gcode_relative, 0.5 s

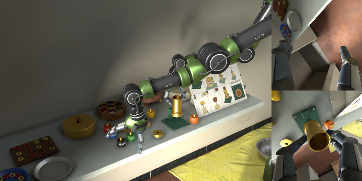R 578 -66 157, -22 -13 -97, -84 -47 26, 50, tips 0 -34 145, 12 33 147, -12 33 147. L 732 484 240, 48 0 -88, -88 0 -48, 126, tips 0 75 145, 12 -74 147, -12 -74 147. Base. Camera 392 1576 1061, 22 -86 -45, -97 -23 -4

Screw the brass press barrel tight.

T1 G91 G1 X-2.3 Y0.7 Z-0.3 A-0.3 B0.2 C54.2 S66.6
T1 M100 (thumb) 0.0 -8.9 1.2
T1 M100 (index) 0.0 10.0 0.2
T1 M100 (middle) 0.0 8.8 0.2
